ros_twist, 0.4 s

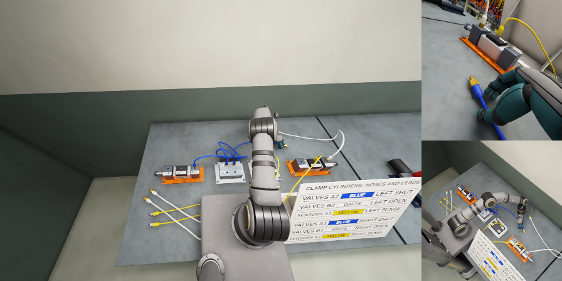R 458 -265 865, 0 -35 -94, -94 -31 12, 26, tips 12 20 104, 20 58 106, 5 59 105. Base. Camera 13 155 1544, 59 -3 -81, -6 -100 0

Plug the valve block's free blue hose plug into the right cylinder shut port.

twist: {linear: {x: -0.010, y: -0.054, z: 0.000}, angular: {x: 0.12, y: -0.02, z: -0.46}}
gripper: {position: 0.026}
thumb: {thumb_x: 0.004, thumb_y: -0.001, thumb_z: 0.000}
index: {index_x: 0.000, index_y: 0.000, index_z: 0.000}
middle: {middle_x: 0.000, middle_y: 0.000, middle_z: 0.000}
cmd_vel: {linear: {x: 0.000, y: 0.000}, angular: {z: 0.000}}
